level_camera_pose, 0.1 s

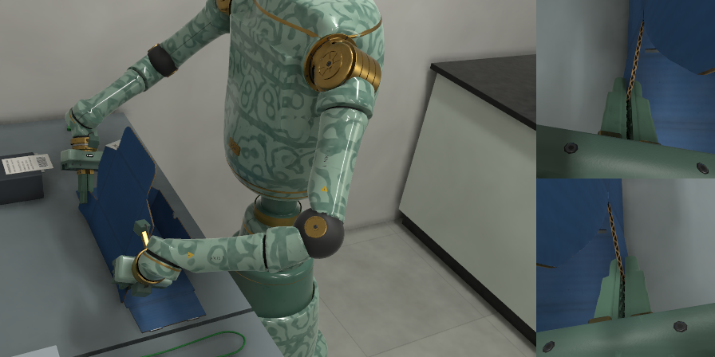R -349 899 1279, 15 78 -61, -77 -30 -57, 2. L -191 899 984, -42 78 47, 90 30 31, 2. Base. Camera 945, 6 52 85, 99 -12 0
R413725570515578439423470443002 L452725496458578547590530531002 B500500500

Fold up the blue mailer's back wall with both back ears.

R412726570524579444412494454000 L451725495467579551588507547000
